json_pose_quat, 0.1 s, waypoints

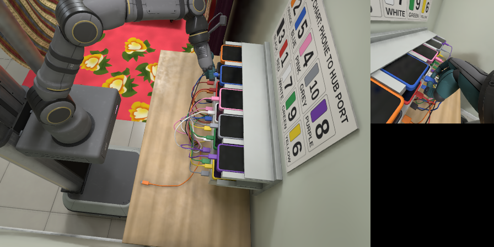R 528 172 236, 42 -3 -91, 1 -100 4, 3, tips 14 27 90, 15 49 92, 6 37 53. Base. Camera 459 -325 832, -1 46 -89, 99 10 4
{"arm": {"position": [0.528, 0.172, 0.236], "rotation": [0.019, 0.976, 0.009, 0.217], "gripper": 0.003, "thumb": [0.014, 0.027, 0.090], "index": [0.015, 0.049, 0.092], "middle": [0.006, 0.037, 0.053]}, "base": [0.000, 0.000, 0.000]}

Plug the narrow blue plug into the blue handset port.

{"arm": {"position": [0.523, 0.172, 0.236], "rotation": [0.019, 0.976, 0.009, 0.216], "gripper": 0.000, "thumb": [0.015, 0.035, 0.086], "index": [0.016, 0.041, 0.088], "middle": [0.006, 0.038, 0.053]}, "base": [0.001, 0.000, 0.000]}
